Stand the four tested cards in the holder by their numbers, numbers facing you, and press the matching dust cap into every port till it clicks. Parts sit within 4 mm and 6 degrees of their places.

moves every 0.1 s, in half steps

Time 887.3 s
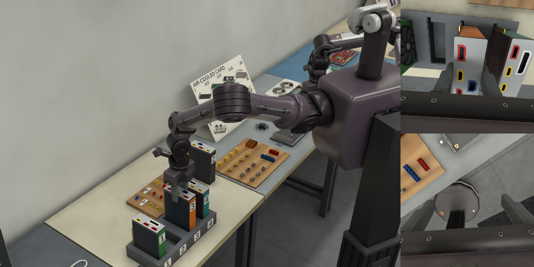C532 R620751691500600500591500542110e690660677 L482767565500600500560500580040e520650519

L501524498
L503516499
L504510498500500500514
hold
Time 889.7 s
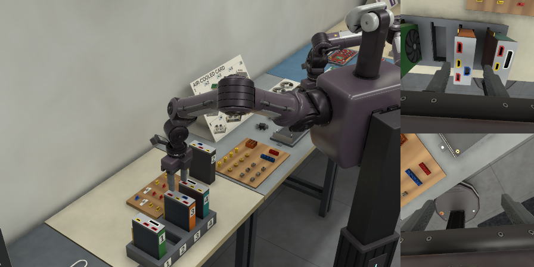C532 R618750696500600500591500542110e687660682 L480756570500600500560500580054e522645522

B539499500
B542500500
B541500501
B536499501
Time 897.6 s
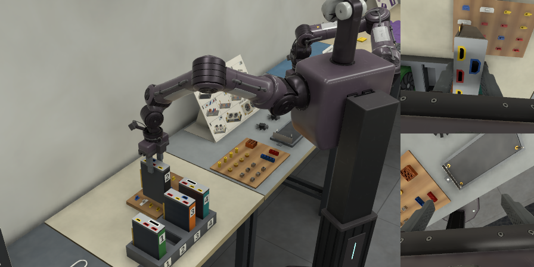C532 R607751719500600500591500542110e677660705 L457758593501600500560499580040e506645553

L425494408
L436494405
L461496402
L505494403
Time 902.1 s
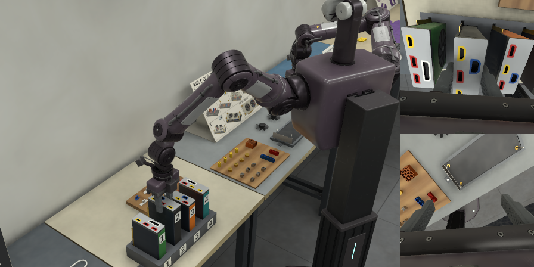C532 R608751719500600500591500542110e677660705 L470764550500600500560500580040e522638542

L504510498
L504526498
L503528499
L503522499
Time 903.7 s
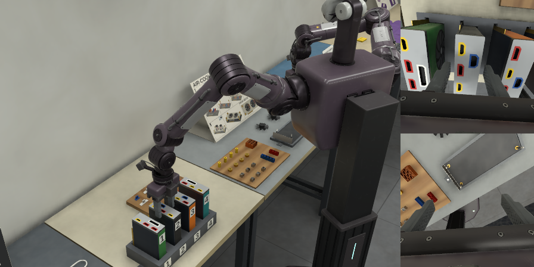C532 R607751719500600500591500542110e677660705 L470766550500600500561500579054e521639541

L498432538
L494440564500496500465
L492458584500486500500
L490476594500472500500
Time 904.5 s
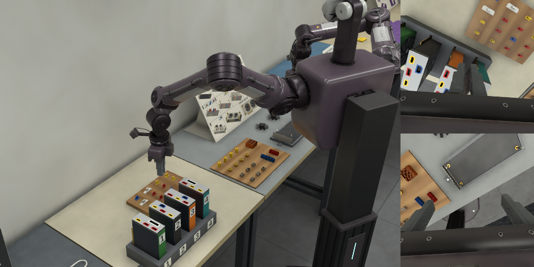C532 R607751719500600500591500542110e677660705 L465754584500600500521500598008e515641546

L494540587502440501500
L492554579502440501500
L494570564500440500500
L497582547500440500500
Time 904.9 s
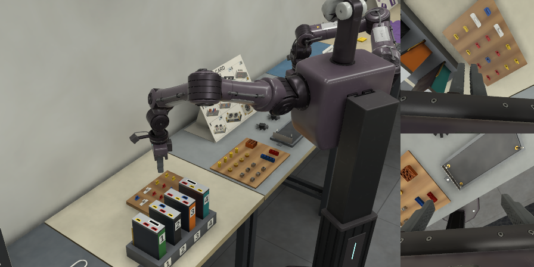C532 R608751719500600500591500542110e677660705 L463766602500600500476500597008e502657551

L498588534499440502500
L502590524499440502500
L502586515501442503500
L502578508501446503500
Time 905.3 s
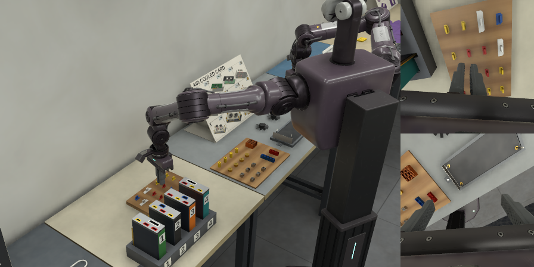C532 R607751719500600500591500542110e677660705 L462786608500600500435500576008e495674556

L502562504500460500500
L502546501500474500500
L501528498
L503514499
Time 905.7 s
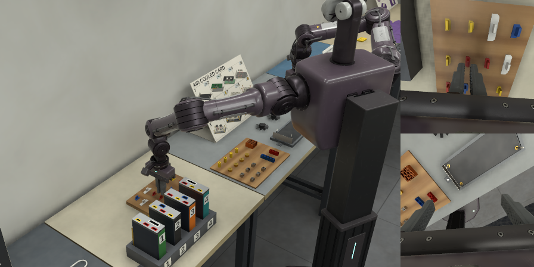C532 R607751719500600500591500542110e677660705 L462798609500600500420500560008e493682559

L503504499502500501500
hold
hold
hold
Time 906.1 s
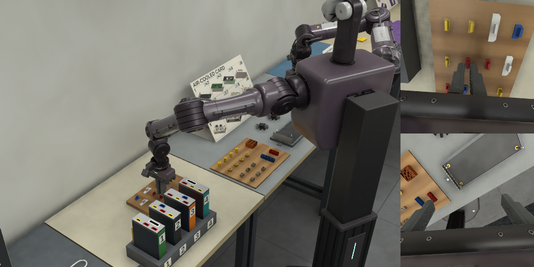C532 R608751719500600500591500542110e677660705 L462799609500600500420500560008e493682559

L503510499
L503520499
L503518499
L503508499500500500492
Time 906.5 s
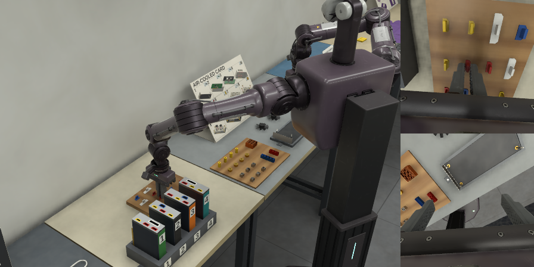C532 R607751719500600500591500542110e677660705 L462802609500600500420500560008e493685560

L501502498
hold
hold
hold
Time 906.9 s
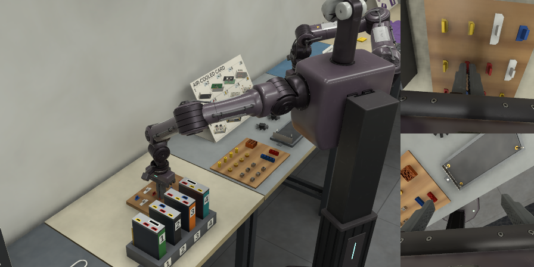C532 R608751719500600500591500542110e677660705 L462803609500600500420500560003e493685560

hold
L503494499
L503482499
L502468497500502500500
L504446481500512500500
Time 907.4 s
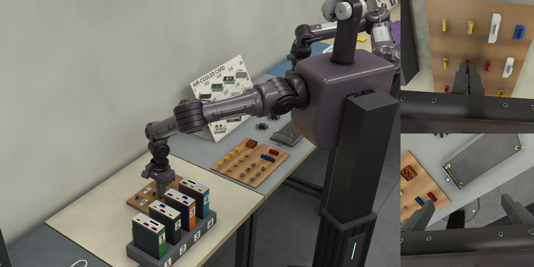C532 R607751719500600500591500542110e677660705 L462799609500600500421500561003e493683559

L505428465500526500500
L504416447500538500500
L504412435500548500500
L503416425500552500500e539408474
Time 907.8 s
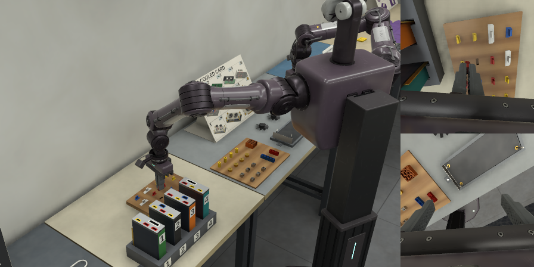C532 R608751719500600500591500542110e677660705 L462782598499600500440500580003e498663554

L505422419500552500500e546416474
L504430412500552500500
L503440406500552500500
L504450400501552498500
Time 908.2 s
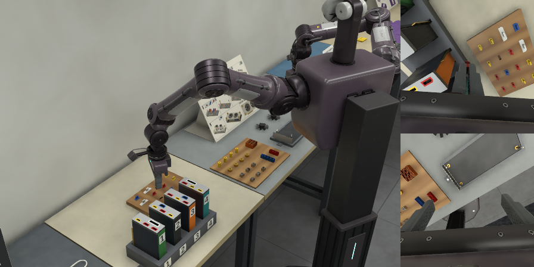C532 R608751719500600500591500542110e677660705 L463767579499600500476500597003e510644549

L504458397501552498500
L502466392500552500500
L503474390499552502500
L503482390499552502500
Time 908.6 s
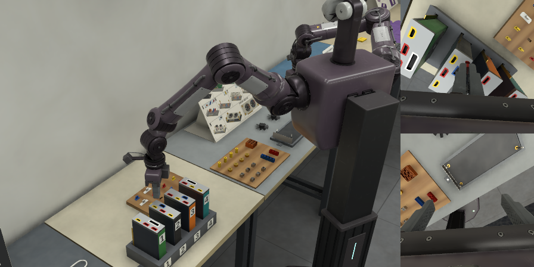C532 R608751719500600500591500542110e677660705 L463759556500600500516500599003e518635549

L503490390500552500500
L504498397500550500500
L504504409500546500500
L506512429500536500500
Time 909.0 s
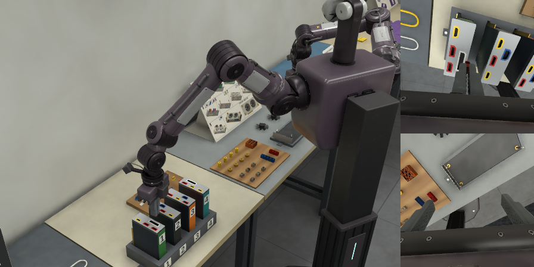C532 R608751719500600500591500542110e677660705 L463759533500600501551499586003e518634549

L505516449500524500500
L503514472
L503512488499502502500
hold
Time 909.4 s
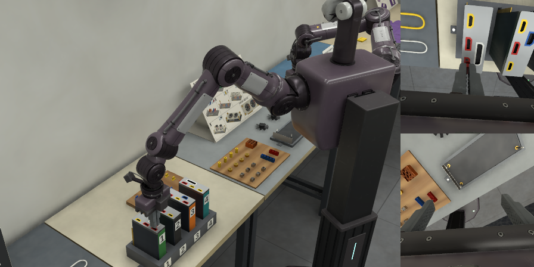C532 R607751719500600500591500542110e677660706 L464762526500600501560500580003e516637548

hold
L503498499500500500500
hold
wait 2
L503502499
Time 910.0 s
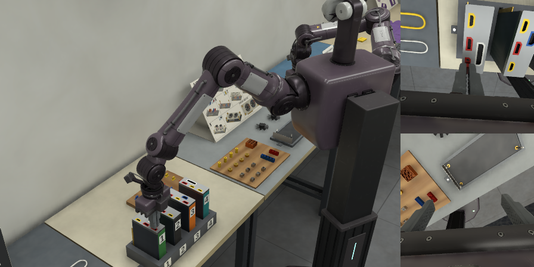C532 R608751719500600500591500542110e677660705 L464763526500600500560500580003e516637548

L502506501
L502508501
L503510499
L504516498
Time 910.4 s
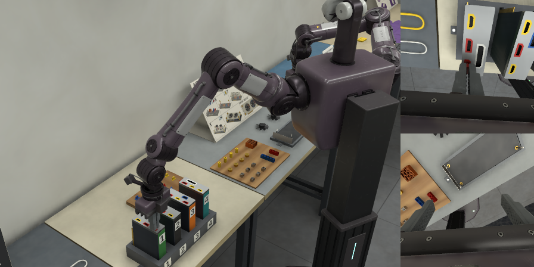C532 R608751719500600500591500542110e677660706 L463765526500600500560500580003e515639548

L503520499
L504516500
hold
hold
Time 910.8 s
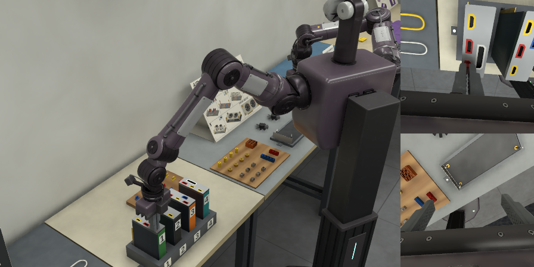C532 R608751720500600500591500542110e677660706 L463765526499600500560501580003e514639548

L504508500
L504500500501500498510
L504498500501500498507
hold
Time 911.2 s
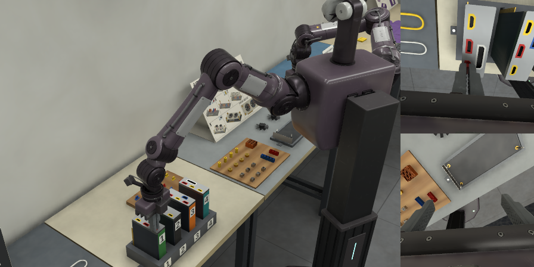C532 R607751719500600500591500542110e677660706 L463765526500600500560500580003e514639548

hold
L504496500
L504484498
L502474504500498500500
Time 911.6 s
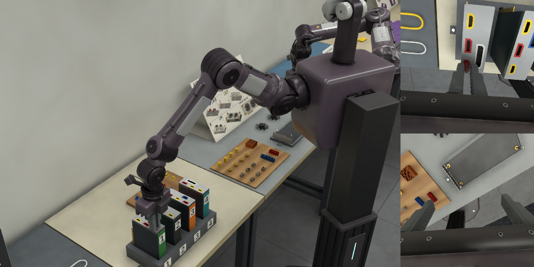C532 R608751719500600500591500542110e677660705 L464764526500600500560500580010e515638548

L498468538500488500500
L494470576500476500500e515478507
L493480601500462500500
L492492610500452500500
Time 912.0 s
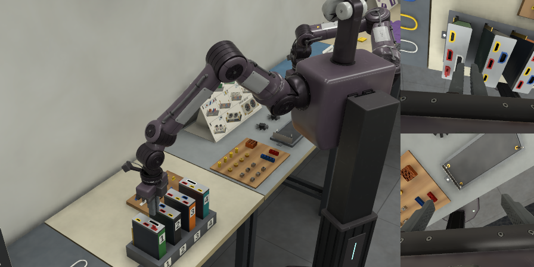C532 R608751719500600500591500542110e677660706 L462758541500600500545500589010e518634550

L492504610500448500500
L492514610500448500500
L493524608500448500500
L493532605500448500500
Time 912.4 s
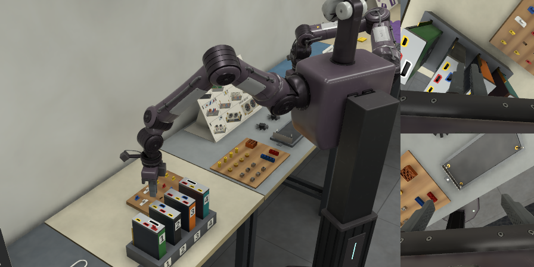C532 R608751719500600500591500542110e677660706 L460761565500600500507500600010e514638550

L492540603500446500500
L493548601500446500500
L493556596499448502500
L494560592499448502500
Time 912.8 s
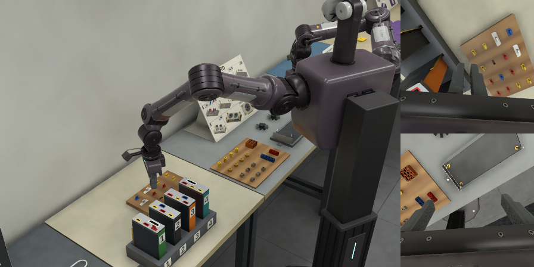C532 R608751719500600500591500542110e677660705 L457772588500600500467500594010e503653552

L496566588502448501500
L496568584502448501500
L498568573500450500500
L498562562499454502500
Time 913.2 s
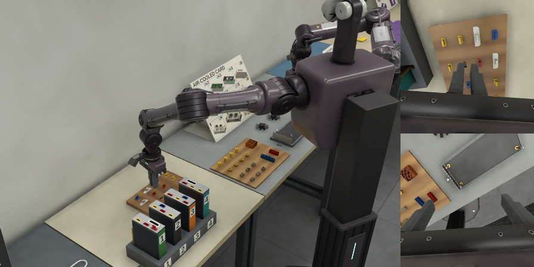C532 R607751719500600500591500542110e677660705 L456788607501600500433500574010e494676558

L498552546499466502500
L500542531500478500500
L502528515502490501500
L501516505
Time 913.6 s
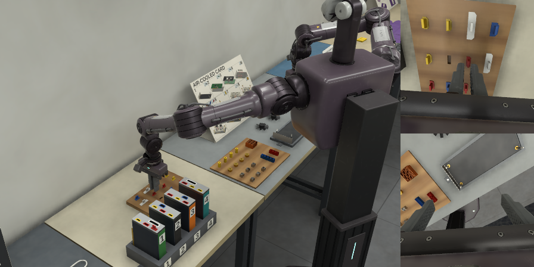C532 R607751720500600500591500542110e677660705 L455798614500600500420500560010e493690562

hold
L503500499500500500500
hold
hold
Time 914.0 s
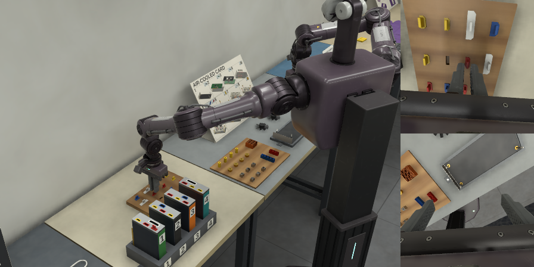C532 R608751719500600500591500542110e677659705 L455799615500600500420500560010e493691563

L504508498
L504520498
L504518498
L503508499499500502490
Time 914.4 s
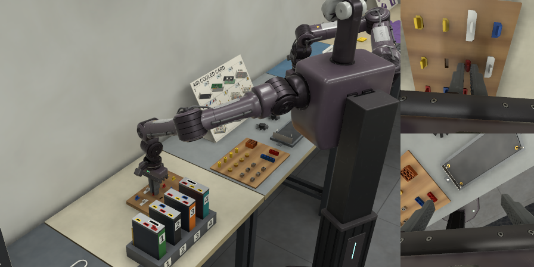C532 R608751719500600500591500542110e677660705 L455802615500600500420500560010e493693564

L501502498
hold
hold
hold
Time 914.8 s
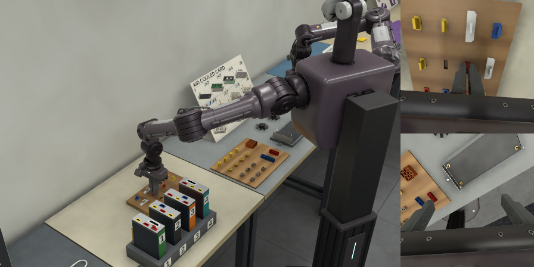C532 R608751719500600500591500542110e677660705 L455803615500600499420500560003e493694564

hold
L503494499
L503482499
L503466495500502500500
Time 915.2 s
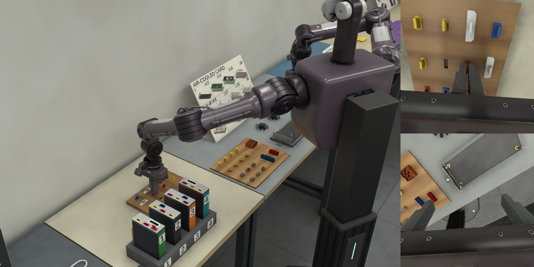C532 R607751719500600500591500542110e677660705 L455801615500600499420500560003e493693564

L504446470500514500500
L506432440500528500500
L505422419501544498500
L505418407501556498500e527384467
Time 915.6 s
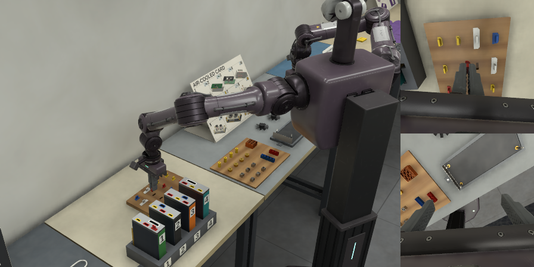C532 R607751719500600500591500542110e677659705 L455788604500600499434500575003e494674557

L505422403501560498500e537388473
L504428400500560500500
L504432397500560500500
L505436395500560500500
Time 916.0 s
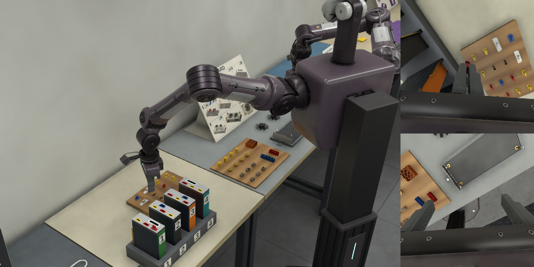C532 R608751719500600500591500542110e677660705 L456772582500600500475500597003e504650553

L505444391500558500500
L504450385500560500500
L504458381501560498500
L505468384500558500500
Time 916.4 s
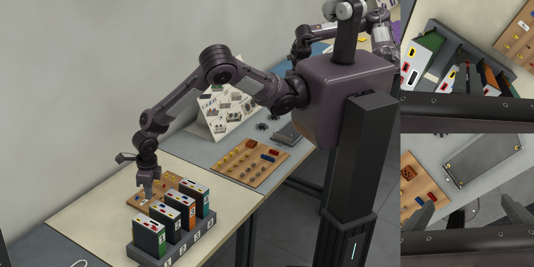C532 R608751719500600500591500542110e677660705 L456761557500600500520500598003e513637552

L503480390500558500500
L504492400500554500500
L504506420500540500500
L505518445499526502500
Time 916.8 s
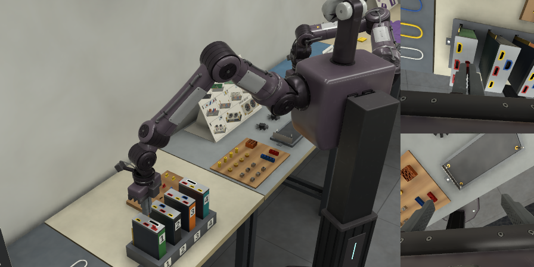C532 R608751719500600500591500542110e677660705 L457759535500600500555499583003e513636553

L504520470499514502500
L503514488
hold
hold
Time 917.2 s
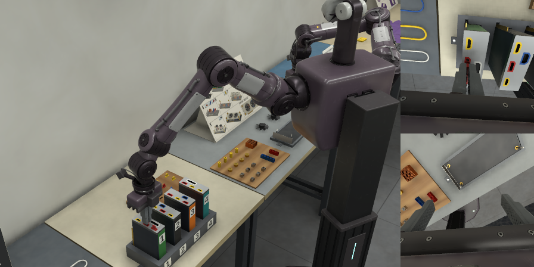C532 R607751719500600500591500542110e677660705 L457763531500600500560500580003e512639552

hold
hold
L501502498
L501506498
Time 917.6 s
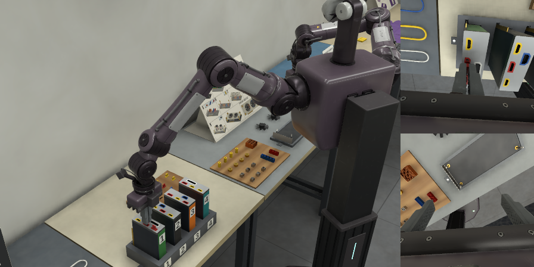C532 R608751719500600500591500542110e677660705 L457763531500600500560500580003e512639552

L503510499
L503510499
L503514499
L503518499
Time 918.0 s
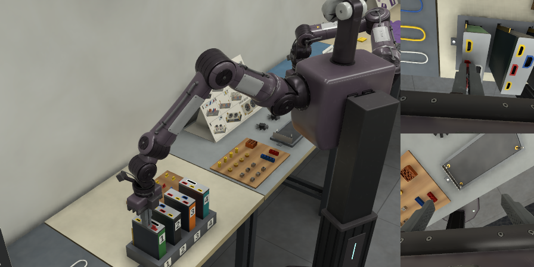C532 R608751719500600500591500542110e677660705 L457765531499600500560500580003e511640552

L503518499
hold
hold
hold
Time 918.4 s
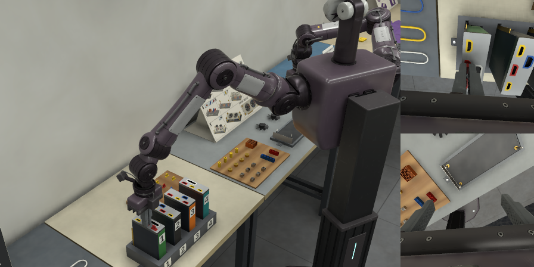C532 R608751720500600500591500542110e677660706 L457765531499600500560501580003e510641551

L504508500
L504500500501500498510
L504498500501500498507
hold
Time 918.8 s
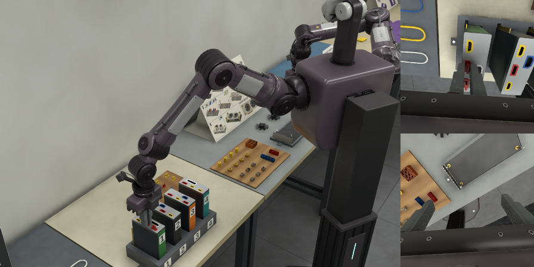C532 R607751719500600500591500542110e677660705 L456765531500600500560500580013e511641552

L504498500
L504494500
L503486499
L502478501
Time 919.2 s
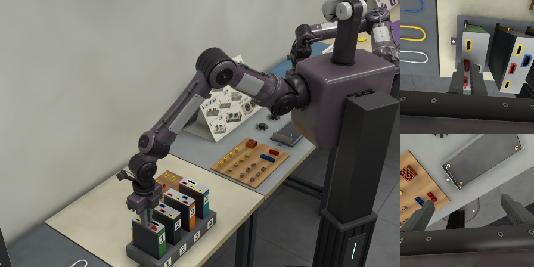C532 R608751719500600500591500542110e677660705 L457764531500600500560500580010e511640552

L501470522
L501468545
L501478564
L500490574500498500500
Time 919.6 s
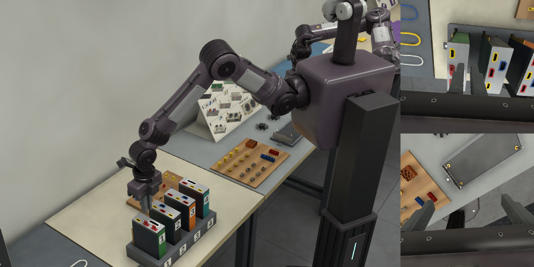C532 R608751719500600500591500542110e677660705 L456758543500600500560500580010e513635555

L498506576500486500500
L496518577500470500500
L500528574500456500500
L499534572500446500500
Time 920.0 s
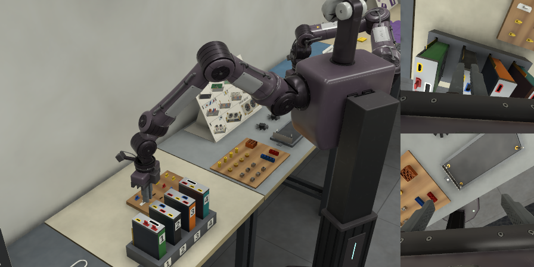C532 R607751719500600500591500542110e677660705 L455763559500600500537500593010e511637556

L500538570500440500500
L499542567502440501500
L498546564502440501500
L498548564500440500500
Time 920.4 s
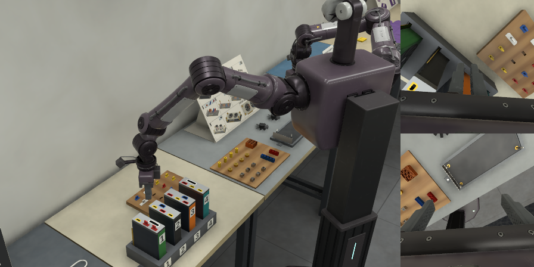C532 R608751719500600500591500542110e677660705 L454773575500600500492500600010e505647554

L500550563499440502500
L500552558499440502500
L501554557500440500500
L500556554500440500500
